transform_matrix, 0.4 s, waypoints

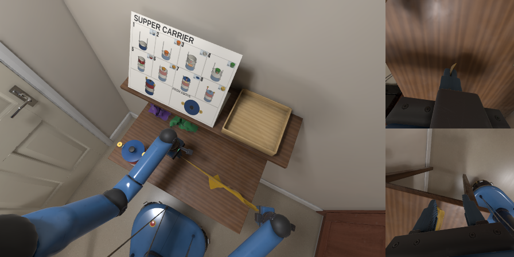R 429 -355 66, 13 3 -99, -92 -37 -14, 53. L 501 125 70, 0 -16 -99, 99 -14 2, 2. Base. Camera 293 -51 1037, 36 17 -92, 47 -88 2
right matrix: 0.369 -0.919 0.135 0.429 -0.929 -0.368 0.033 -0.355 0.019 -0.138 -0.990 0.066; gripper: 0.053
left matrix: 0.144 0.990 -0.004 0.501 0.976 -0.142 -0.164 0.125 -0.163 0.019 -0.986 0.070; gripper: 0.002
base: 0.000 0.000 0.000

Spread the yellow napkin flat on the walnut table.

right matrix: 0.100 -0.985 0.138 0.425 -0.995 -0.101 -0.002 -0.361 0.015 -0.137 -0.990 0.067; gripper: 0.050
left matrix: 0.136 0.991 0.000 0.503 0.981 -0.135 -0.136 0.135 -0.134 0.019 -0.991 0.070; gripper: 0.000
